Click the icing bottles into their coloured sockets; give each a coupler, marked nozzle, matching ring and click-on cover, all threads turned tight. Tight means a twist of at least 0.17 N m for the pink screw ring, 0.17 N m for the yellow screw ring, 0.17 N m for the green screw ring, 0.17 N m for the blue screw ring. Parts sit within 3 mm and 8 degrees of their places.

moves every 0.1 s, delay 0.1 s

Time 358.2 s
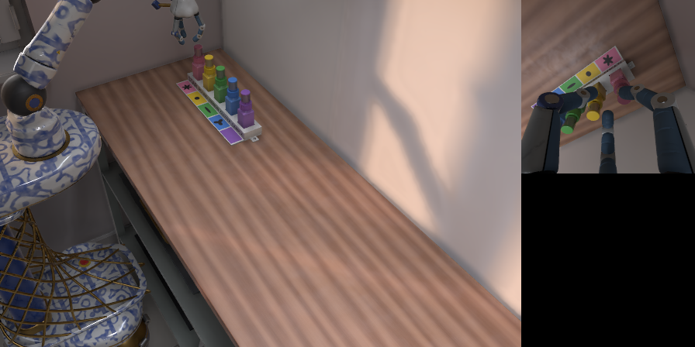C544 R443725653501600501551499586040t500473646i524514645m475514646e391655595

R466482461499481501500
R473491468499483501500i503502501
R481499477499485501500
R490503489
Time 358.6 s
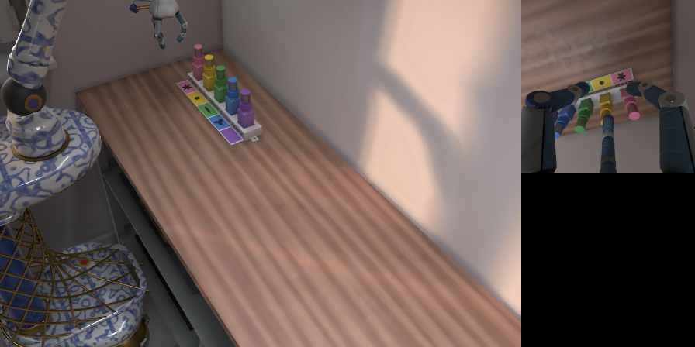C544 R430720639501600500526499596059t500463646i532518646m468519646e380639580

R497501496500497500500
hold
hold
hold
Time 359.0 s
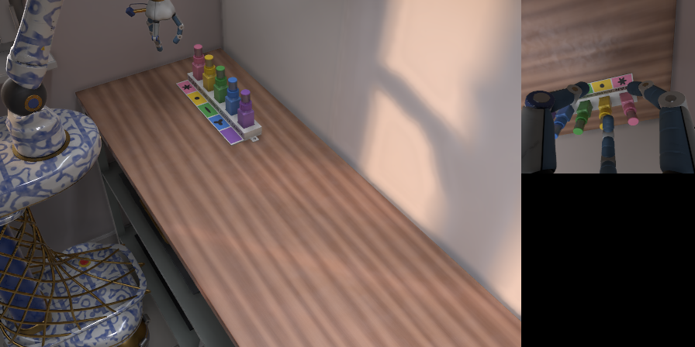C544 R429720637501600500521499598059t500462646i533519647m468519646e378637577

hold
hold
hold
hold
